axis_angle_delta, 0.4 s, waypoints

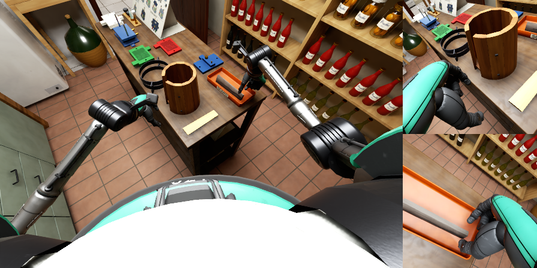R 558 -275 903, -3 30 -95, 52 -81 -27, 20, tips 15 22 125, 16 71 125, 6 44 74, -10 40 66, -21 39 59. L 416 103 972, 3 -33 -94, -100 -10 0, 37, tips 15 -11 124, 15 -83 125, 6 -43 74, -10 -40 66, -21 -40 59. Base. Head -8 62. Camera 66 -9 1459, 46 -7 -89, -14 -99 0

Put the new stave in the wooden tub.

right position: 0.1 -0.4 2.4; rotation: 0.32 0.84 0.43 0.1; gripper: 2.0; thumb: 0.0 0.0 0.0; index: 0.0 0.0 0.0; middle: 0.0 0.0 0.0; ring: 0.0 0.0 0.0; little: 0.1 0.0 -0.1
left position: 1.5 -14.4 -6.4; rotation: 0.01 -0.01 1.00 22.0; thumb: 0.0 0.0 0.0; index: 0.0 0.0 0.0; middle: 0.0 0.0 0.0; ring: 0.0 0.0 0.0; little: 0.0 0.0 0.0
base: 0.0 0.0 0.0
